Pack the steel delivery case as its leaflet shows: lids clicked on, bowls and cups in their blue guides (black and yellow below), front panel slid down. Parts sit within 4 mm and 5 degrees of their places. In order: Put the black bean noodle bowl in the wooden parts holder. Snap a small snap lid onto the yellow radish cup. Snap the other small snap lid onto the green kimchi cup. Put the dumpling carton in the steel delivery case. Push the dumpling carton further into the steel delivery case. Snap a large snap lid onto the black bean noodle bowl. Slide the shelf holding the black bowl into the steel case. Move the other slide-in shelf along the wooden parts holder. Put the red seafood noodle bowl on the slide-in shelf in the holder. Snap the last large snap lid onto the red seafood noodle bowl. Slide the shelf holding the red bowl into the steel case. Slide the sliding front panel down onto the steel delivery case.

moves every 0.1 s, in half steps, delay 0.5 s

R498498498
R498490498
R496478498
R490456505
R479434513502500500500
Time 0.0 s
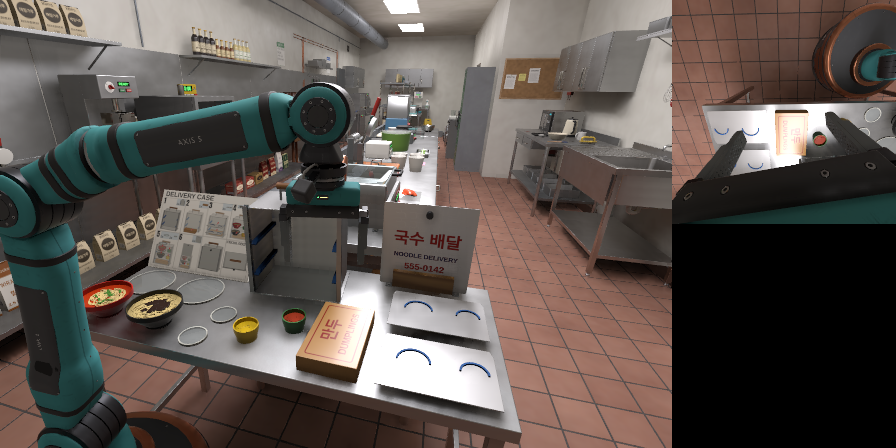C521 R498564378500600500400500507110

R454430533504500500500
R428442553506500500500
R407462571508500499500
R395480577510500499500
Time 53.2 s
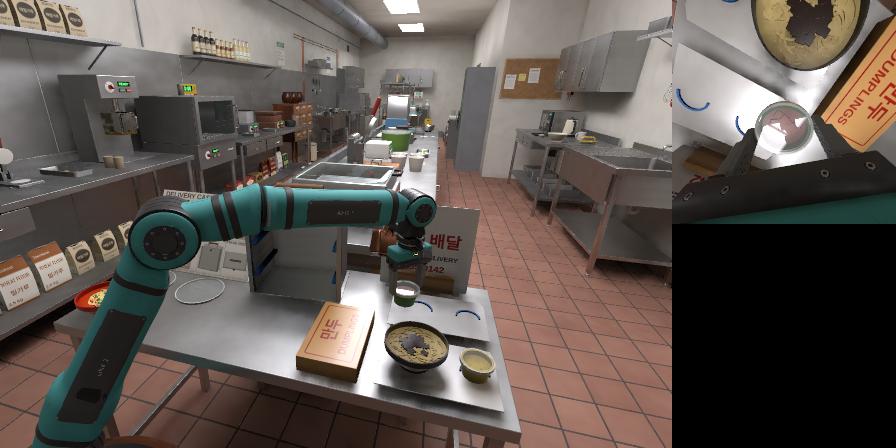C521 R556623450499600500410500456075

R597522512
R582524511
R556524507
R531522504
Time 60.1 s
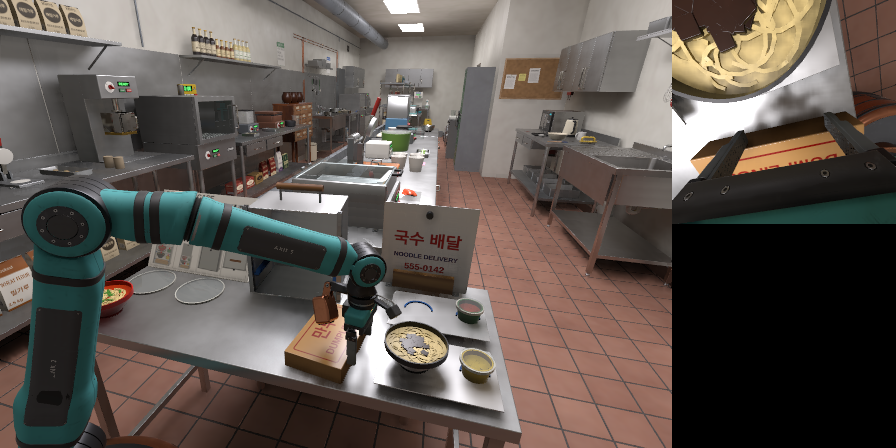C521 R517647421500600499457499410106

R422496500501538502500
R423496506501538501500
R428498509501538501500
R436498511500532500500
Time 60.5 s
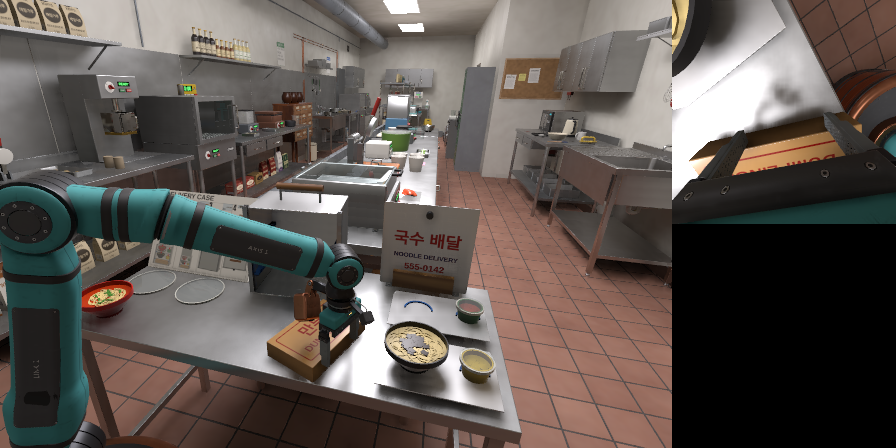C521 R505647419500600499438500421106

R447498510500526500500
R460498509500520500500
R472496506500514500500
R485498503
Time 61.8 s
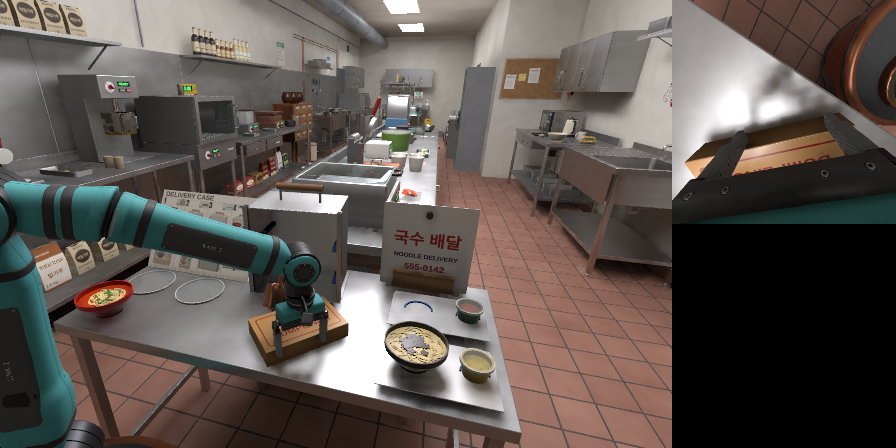C521 R482647422500600499412499452106

R517468520500542500500
R523472525500546500500
R523474528500546500500
R525476528502546500500
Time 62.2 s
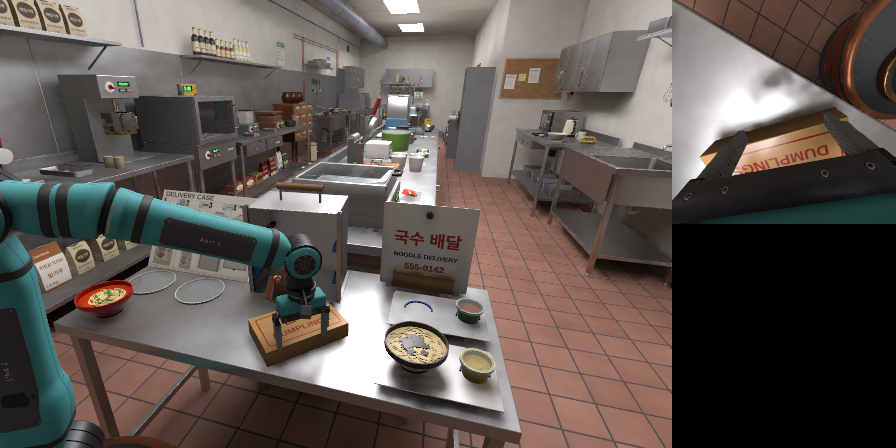C521 R483641421500600500409499458106

R524478528502546500500
R524478528500546500500
R524480526500546500500
R524482527500544498500
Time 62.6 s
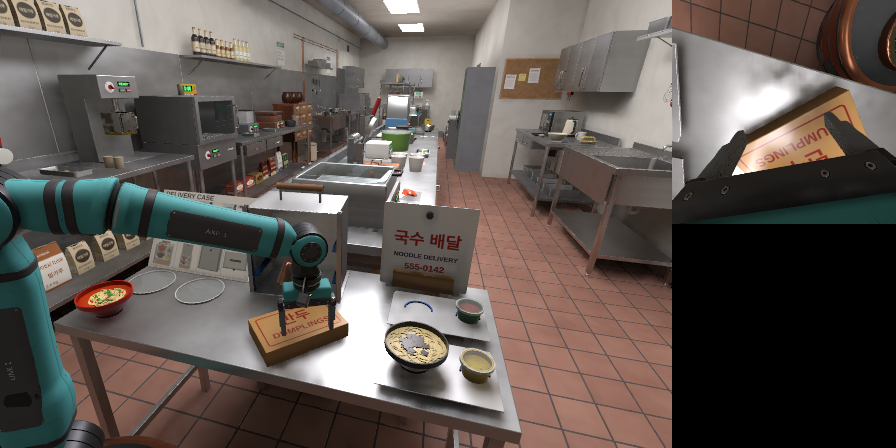C521 R486636425500600500402500482106

R524484525500544498500
R521486524500546498500
R521488523500546500500
R521492524502546499500
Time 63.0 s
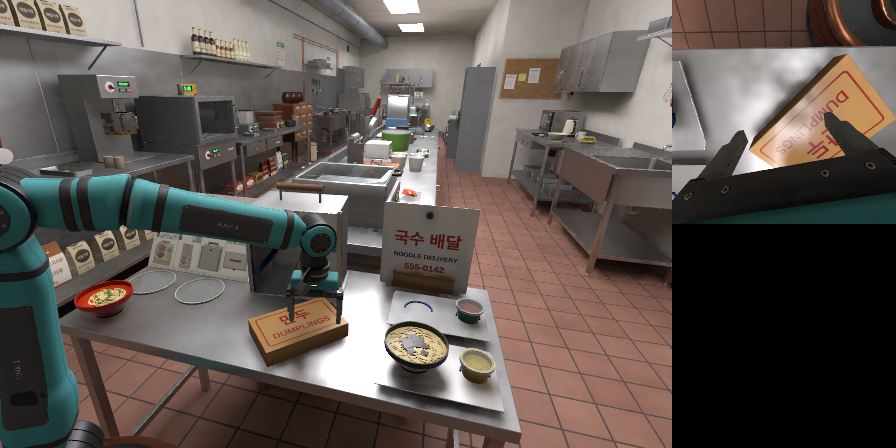C521 R491632430499600500400499510106

R520494526502546499500
R519498528502546499500
R522502536500546500500
R525508546500544500500
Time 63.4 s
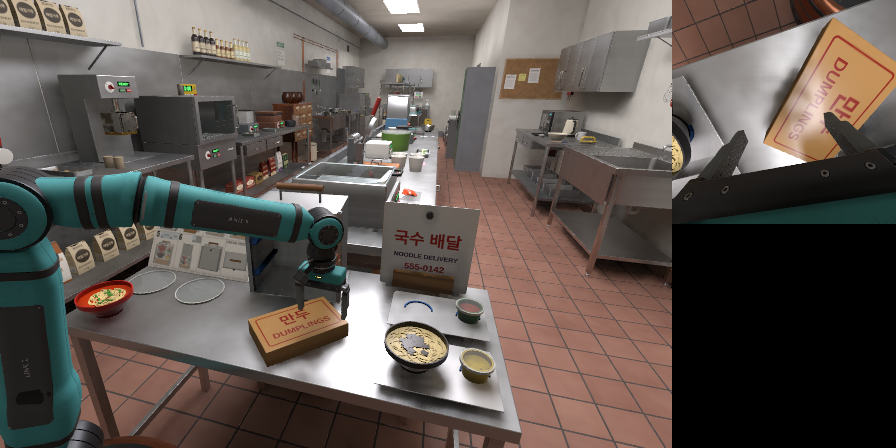C521 R496630435500600500408500539106

R528514560500544500500
R530518570500544500500
R529524574500540500500
R526526570501534498500
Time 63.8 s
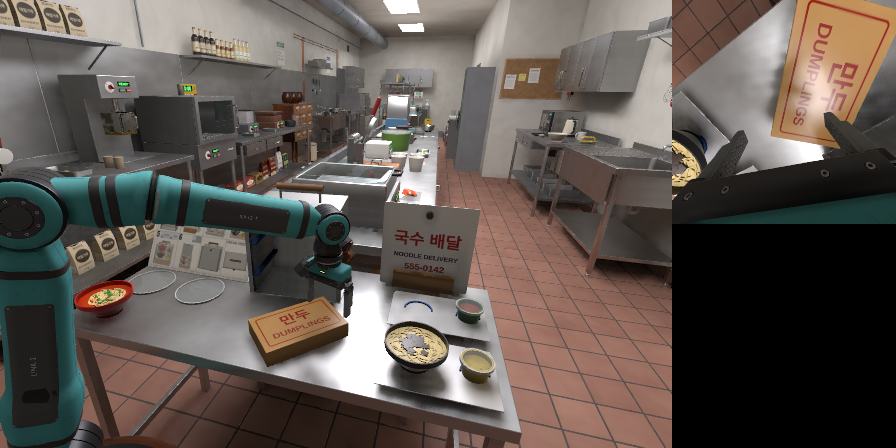C521 R499630440500600500420500560106

R517526549501524498500
R509524527501516498500
R503516511
hold
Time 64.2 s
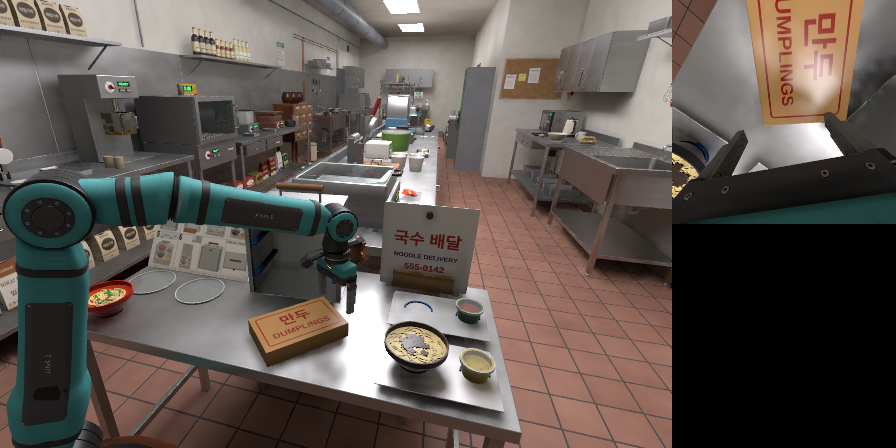C521 R504632450499600500439500579106

R498500499
hold
hold
R498508499
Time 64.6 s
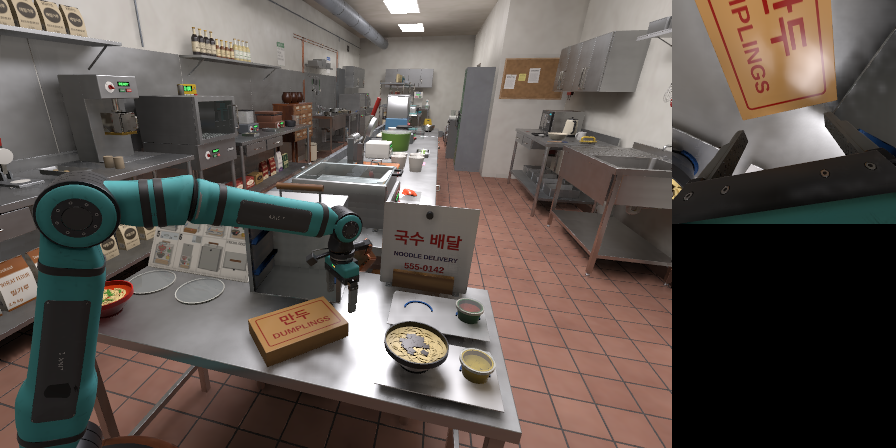C521 R507638459500600500451500587106

R498520499
R497536501
R497546498
R488540493
R479524484500502500500
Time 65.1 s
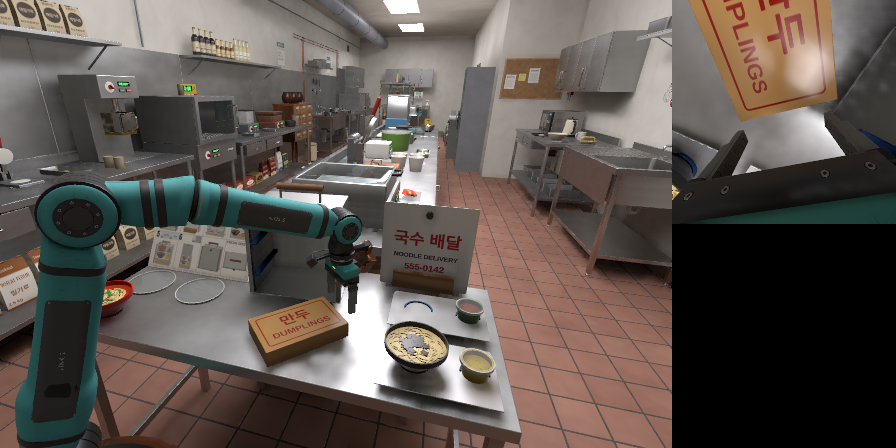C521 R507638459500600500451500587106

R467508473500508500500
R456502460500514500500
R442498448500518500500
R431496441500522500500
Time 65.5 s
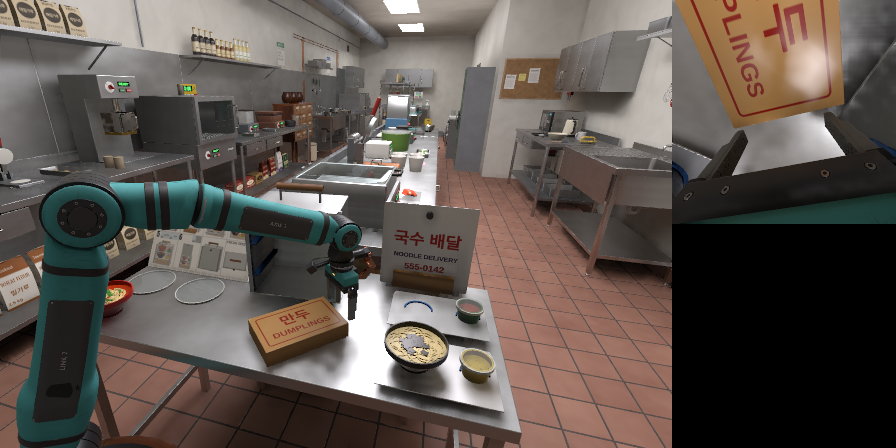C521 R507645459500600500451500587106

R423496437500524500500
R418498438500526500500
R414498441500526500500
R412498444500526500500
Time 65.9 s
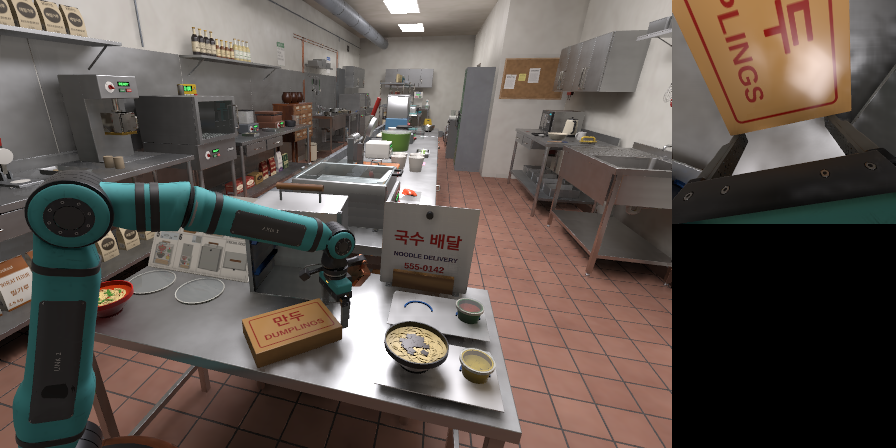C521 R500647453500600500457500590107

R410498445500524500500
R412498450499524502500
R417498457500522502500
R427498466500520500500
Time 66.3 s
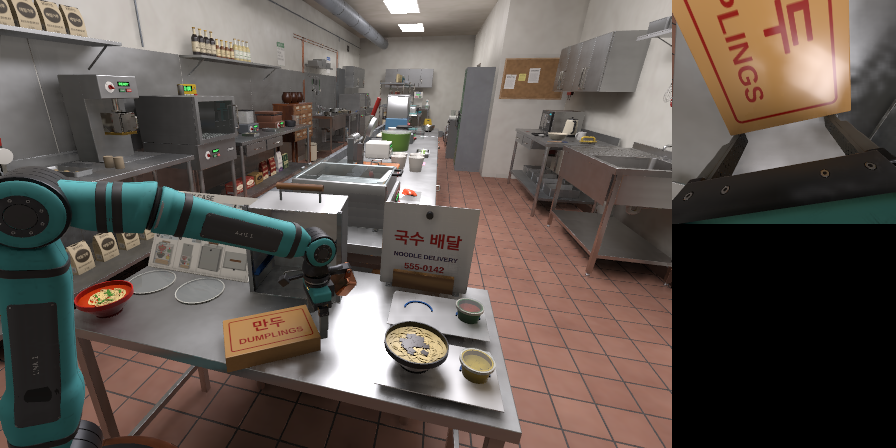C521 R489647444500600500469500595107

R443498475498514500500
R460496483498510500500
R477496490
R488498495
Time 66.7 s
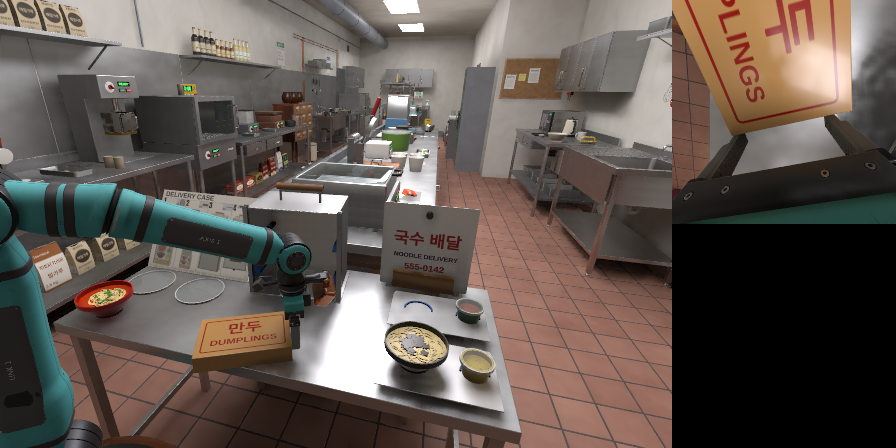C521 R474647435500600501483499599107

hold
hold
R498486498
R498474498
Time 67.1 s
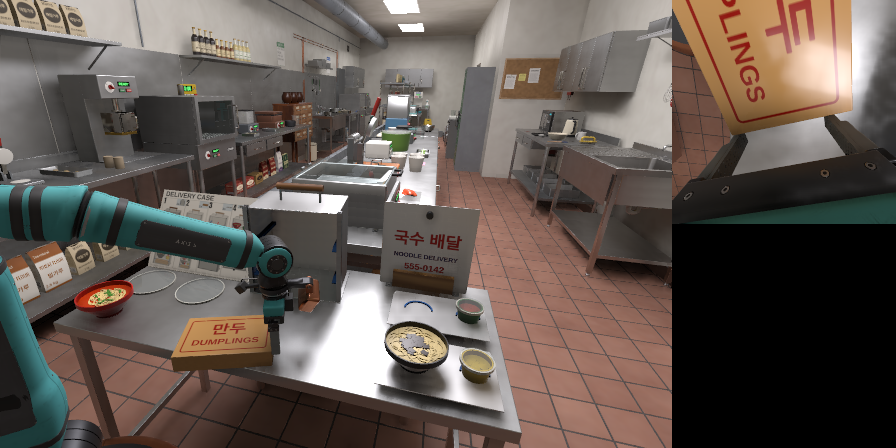C521 R465647431500600500491500600107

R486458499
R470452498
R442456498
R420468496
R394478496
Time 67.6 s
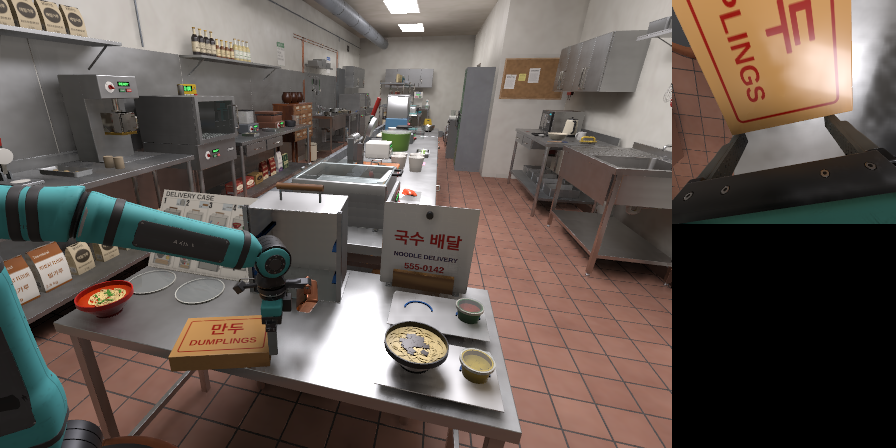C521 R464647431500600500492500600106

R378482495
R368484494
R364488493
R364490493
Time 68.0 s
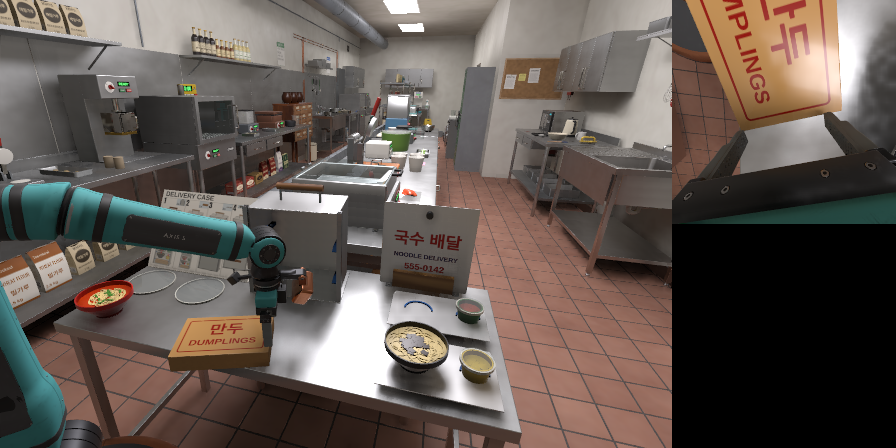C521 R460640431500600500492500600106

R362492495
R364492499
R367492501
R383498503
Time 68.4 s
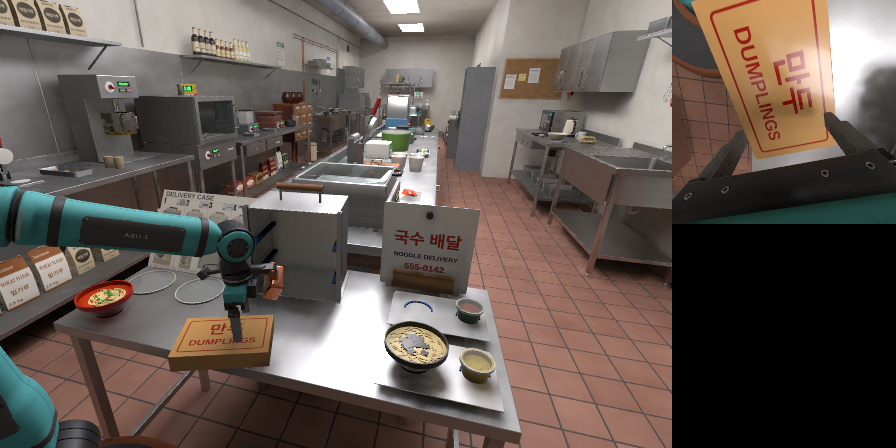C521 R441637430501600500492500600106

R404504502
R436514501
R464518501
hold
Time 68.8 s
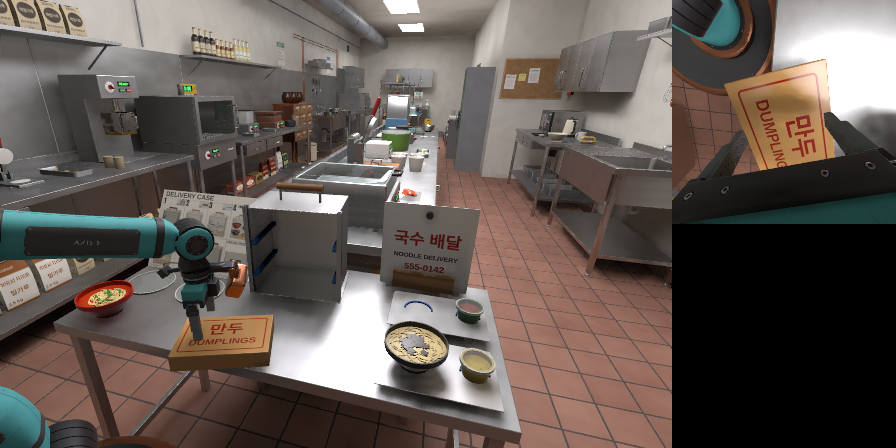C521 R418635430501600500492501600106

R496506500
hold
hold
hold
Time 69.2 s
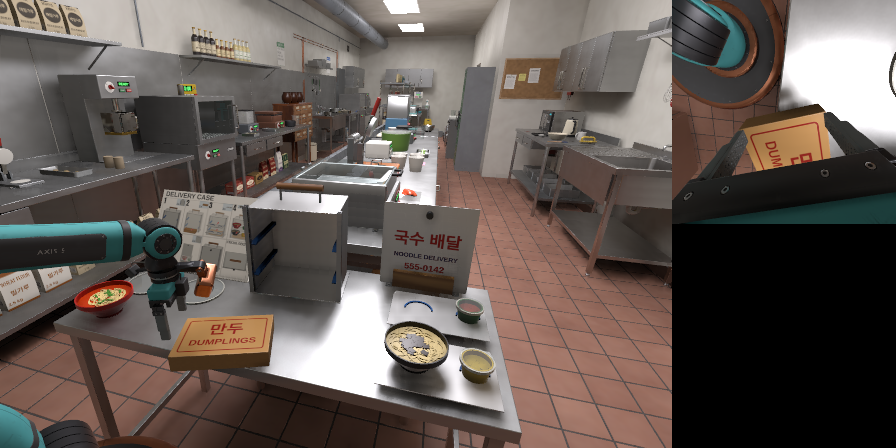C521 R400636430501600500492500600106

hold
hold
R502500500
R504500500
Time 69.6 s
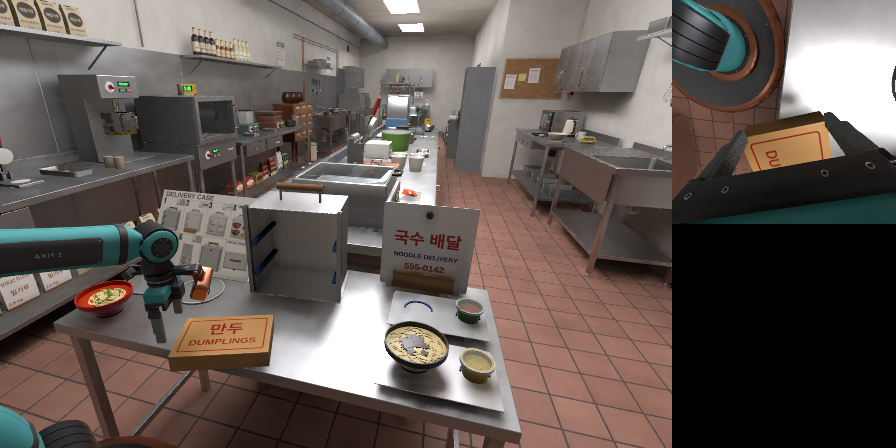C521 R398638430500600500492500600106

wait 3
R500510498
R498524498500502500500
R498540498
R502550498
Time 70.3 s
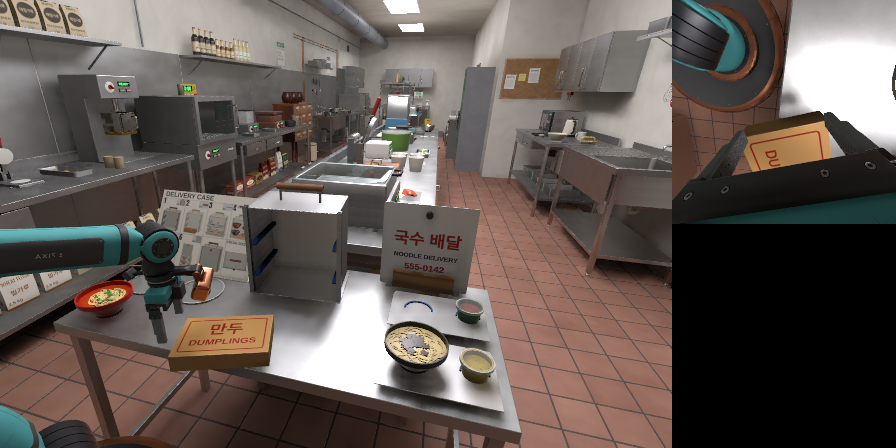C521 R399638430500600500492500600106

R514540501502502500500
R528526502502504500500
R548510503500510500500
R568502502500514500500
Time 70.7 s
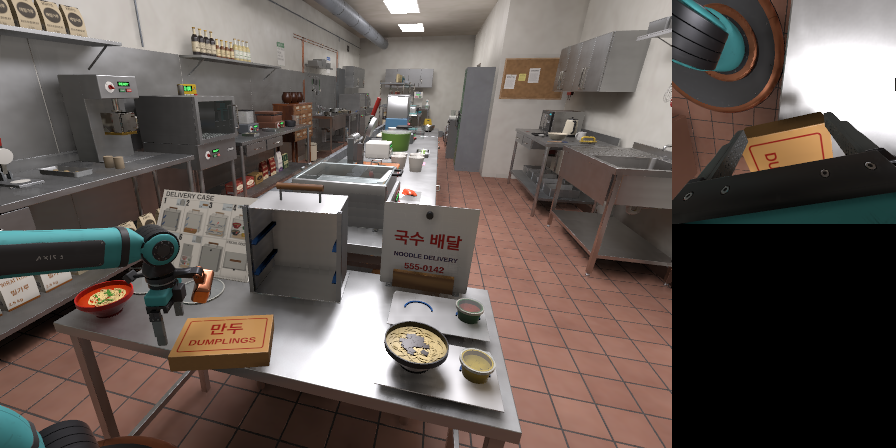C521 R399642430500600500493500600106

R588500502500518500500
R600500500500522500500
R606500498498524500500
R606500494498524498500
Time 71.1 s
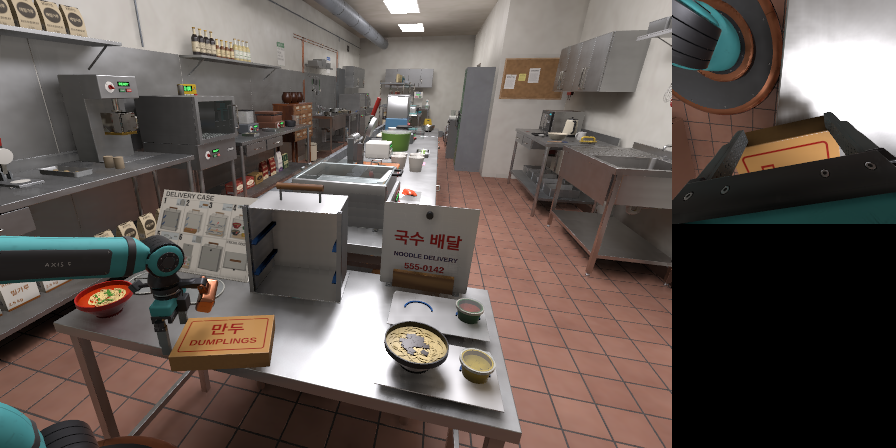C521 R401647430500600501494499600107

R608498490500524498500
R605498486500524498500
R599498484500522498500
R586500482500520498500
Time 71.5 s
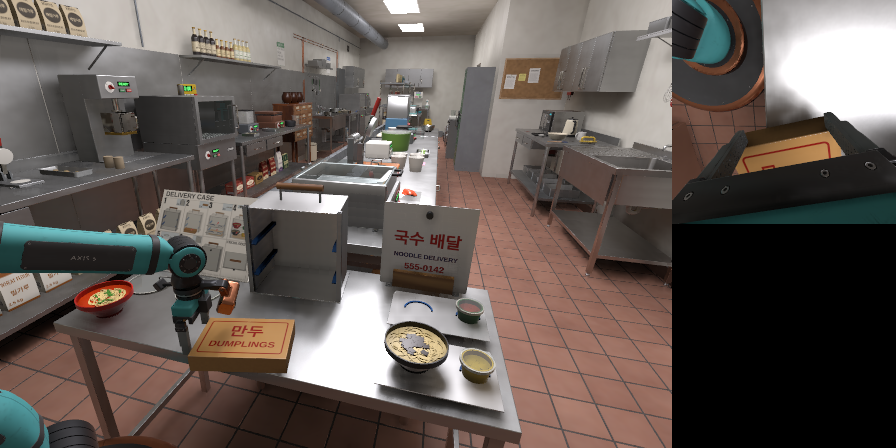C521 R416647431499600501505499600107

R566500484500516498500
R546498487
R525498491500506500500
R511498495
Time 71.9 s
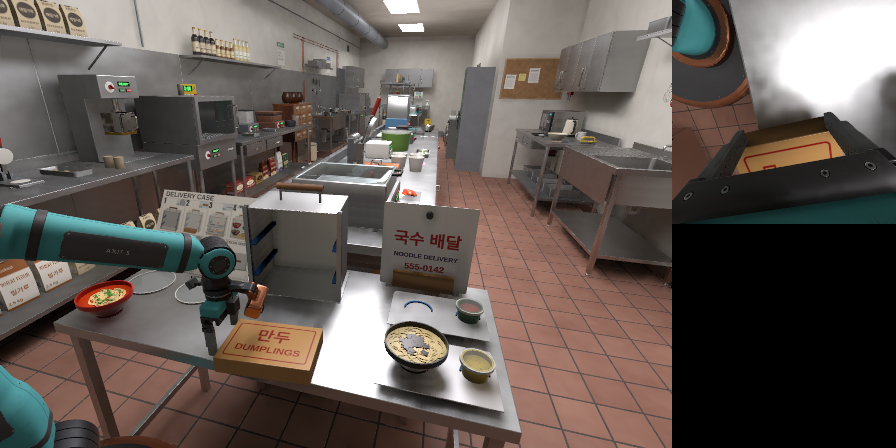C521 R434647430499600501519500598107

hold
hold
hold
R498486499
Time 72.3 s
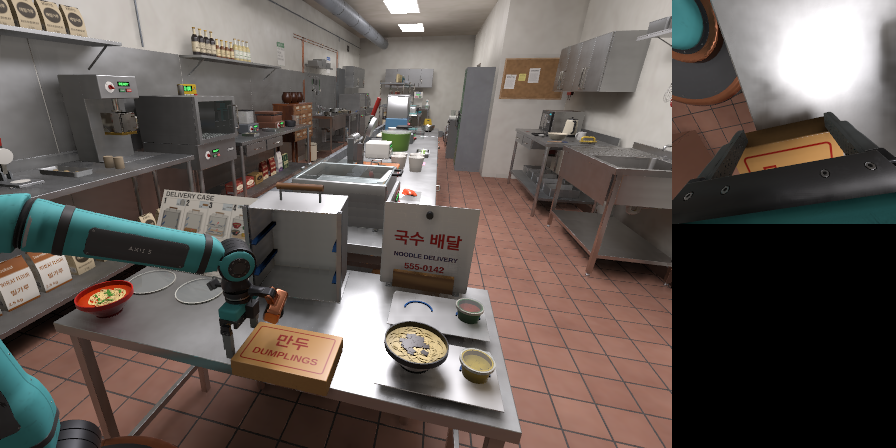C521 R445647427500600501527499596107

R495472497501500498500
R495456491505500496500
R498448480513500496466
R511450459521500494500
R522460441529500491500
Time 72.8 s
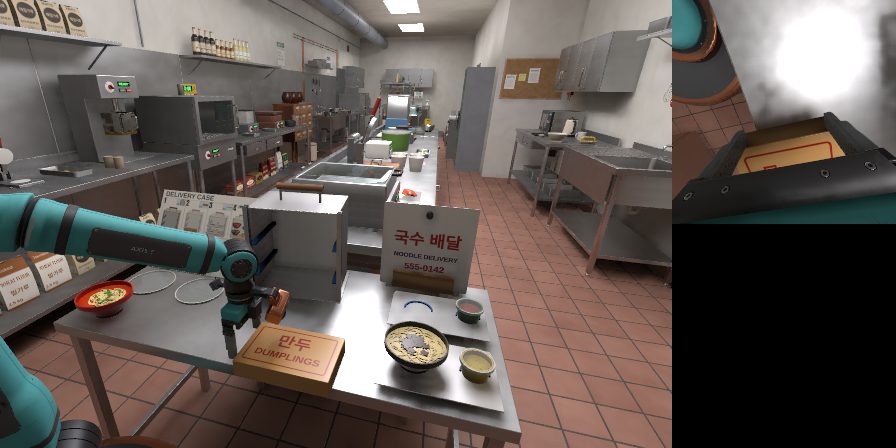C521 R446647427500600501528499596106

R532472426533500490500
R538482418536500489500
R542490418538500489500
R546498424542502485500
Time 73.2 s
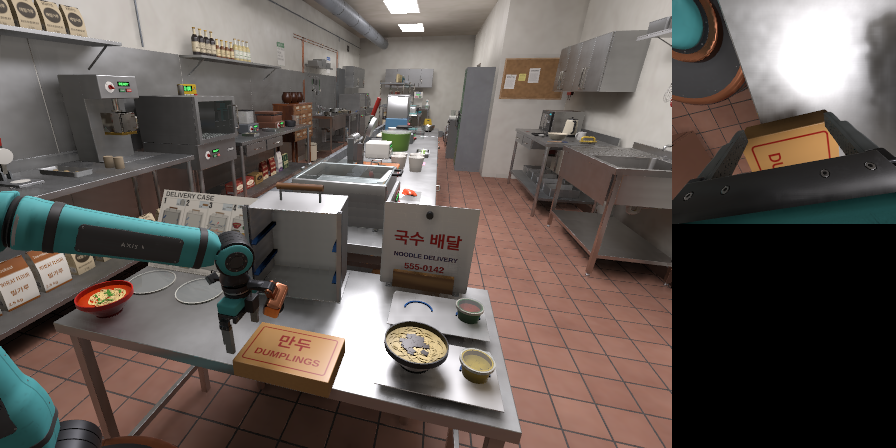C521 R446640425501600505528495596097

R545506436543502485500
R541512450545502484500
R537514464546500486500
R531514472546500486500
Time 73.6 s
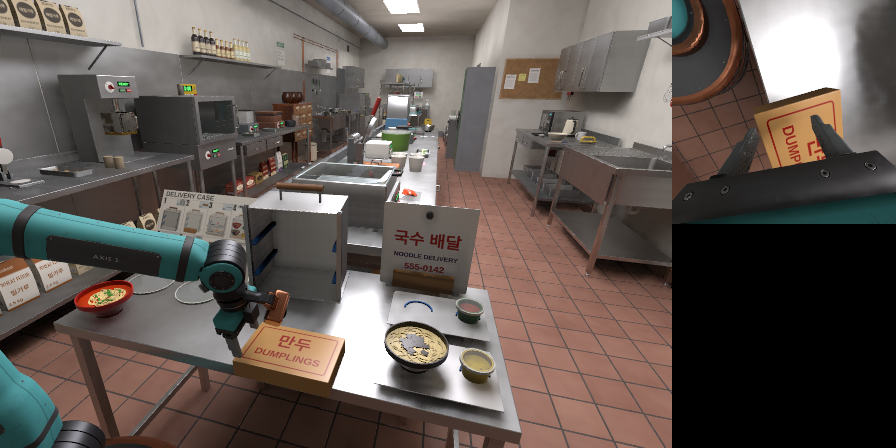C521 R451636413506597525527474593072

R527512477546500486500
R524508482546502486500
R522506485546502486500
R521504485546502486500
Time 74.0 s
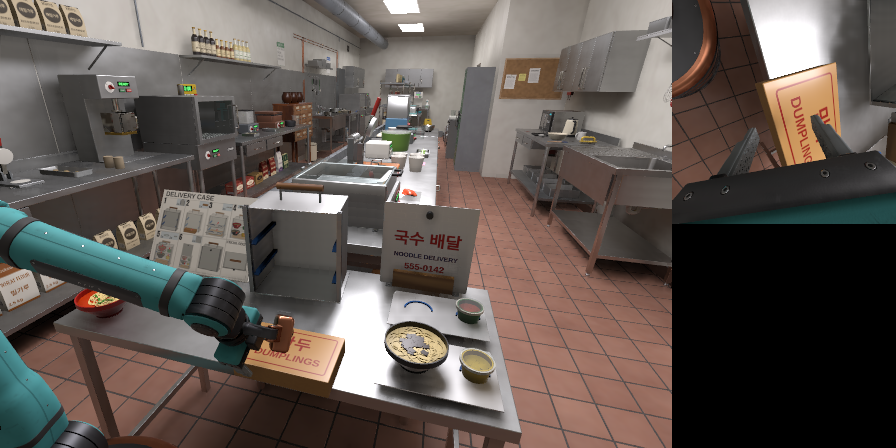C521 R459637403514586549524449582072

R518502484548500485500
R516500484548500484500
R514498485548500486500
R513496487546500487500
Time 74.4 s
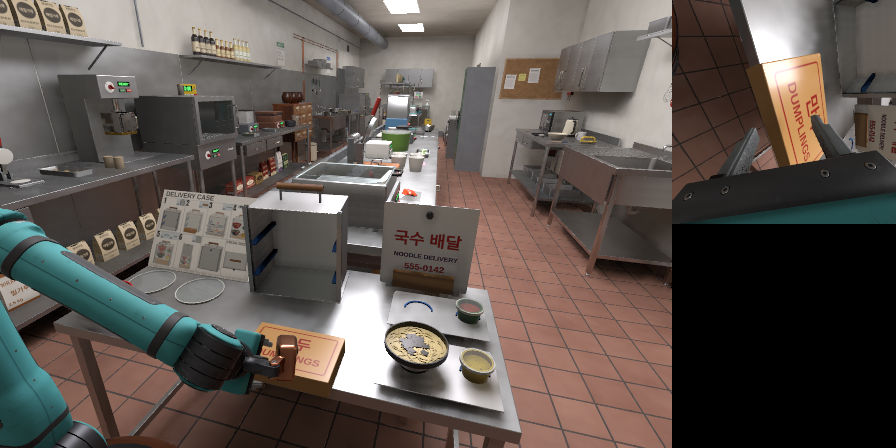C521 R464639399521566572519425563072

R512496486545502487500
R511494487542500488500
R508496490535500490500
R504496493525500493500
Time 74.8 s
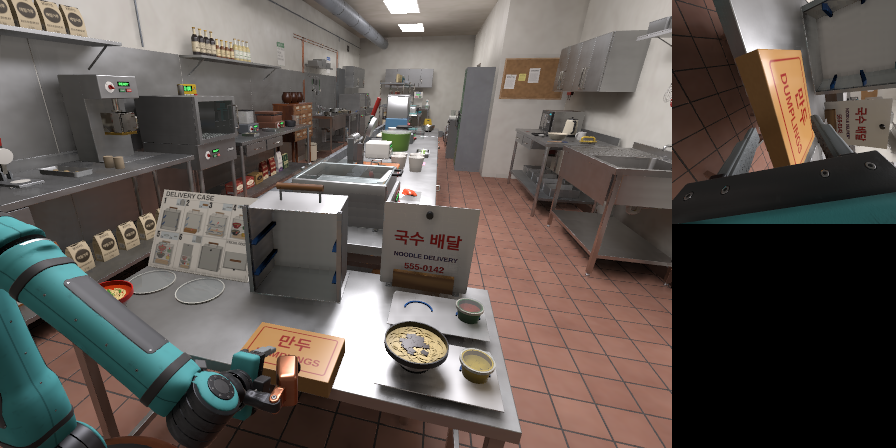C521 R467640397525545586512410543072

R501496496515500496500
hold
hold
hold
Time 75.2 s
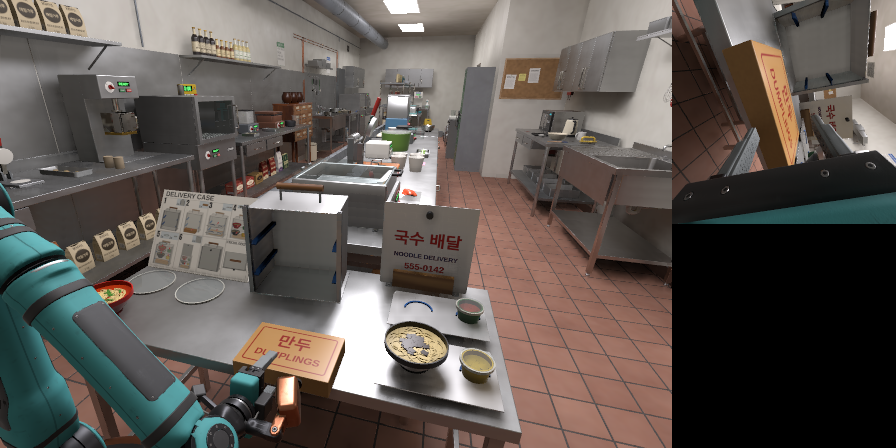C521 R469640395528517594505401516072

hold
hold
R496498499
hold
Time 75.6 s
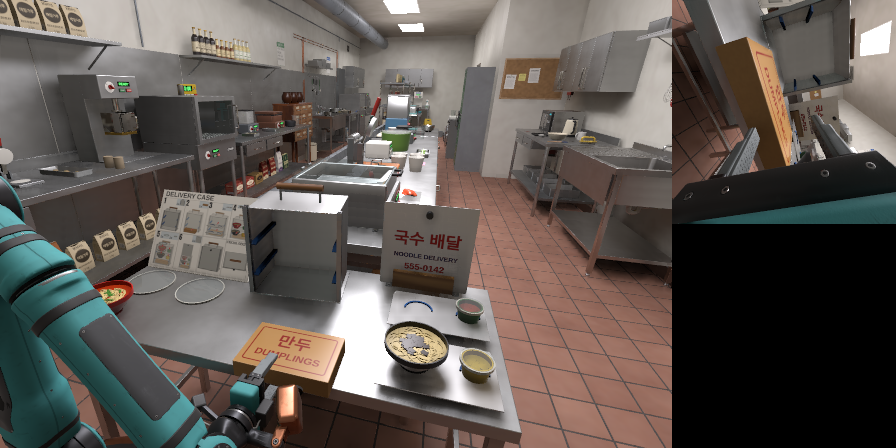C521 R470639394528510595503401510072

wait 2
R498500501
R498506501502500499500
R499516502506500498500
R499532504509500495500
R500546506513502494500
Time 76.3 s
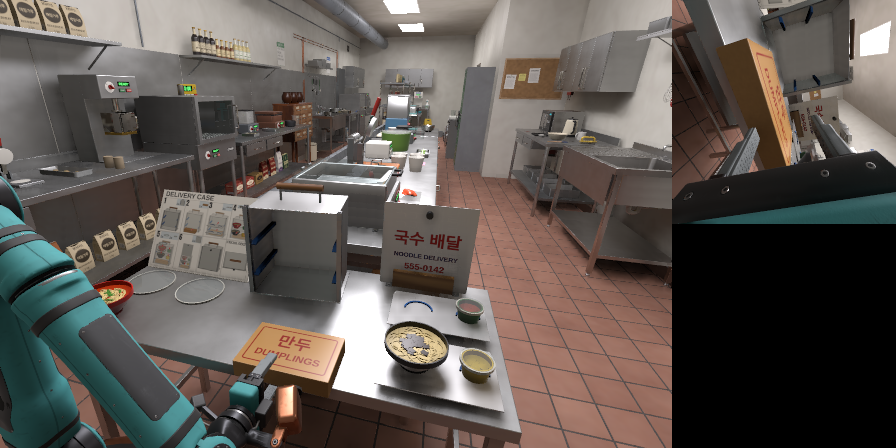C521 R469639394528510595503401510072

R502546514513500496500
R504538522511500497500
R507522529
R508508533
